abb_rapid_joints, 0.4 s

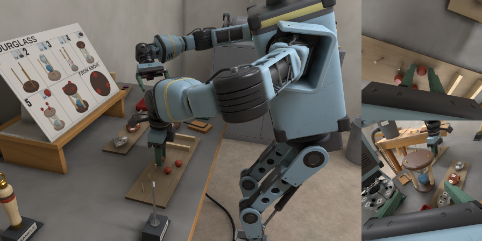R joints 95 14 -83 53 -42 84 -93, 514 17 131, -51 72 -47, 81 58 0, 110. L joints 114 71 -115 115 -99 69 -136, 405 372 25, 1 0 -100, -3 -100 0, 33. Torso joints 459. Base. Camera 198 1089 559, 17 -87 -47, -98 -20 1
T_ROB_R: MoveAbsJ [95.2,13.8,-82.6,53.3,-41.7,84.1,-93.1], vmax, fine, tool0;
T_ROB_R: g_MoveTo 109.7;
T_ROB_L: MoveAbsJ [113.9,70.7,-115.5,115.2,-98.8,69.4,-135.6], vmax, fine, tool0;
T_ROB_L: g_MoveTo 33.0;
Set_torso [458.8];
Set_base [0.0,0.0,0.0];

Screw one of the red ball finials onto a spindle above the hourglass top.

T_ROB_L: g_MoveTo 15.0;
Set_base [0.0,-0.2,0.0];
